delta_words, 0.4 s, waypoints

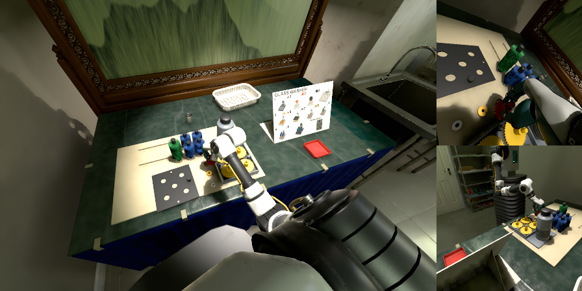R -32 633 459, 0 100 0, -81 0 58, 13, tips 15 33 124, 24 60 126, 6 61 125, -10 42 56, -22 41 51. Base. Head -32 49. Camera 745, 0 76 65, 100 0 0

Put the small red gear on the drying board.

R left 63 down 38 near 17 ccw 9 close 13t501514495i498491497m500494498r500501499l500501500 B500500500 E500500
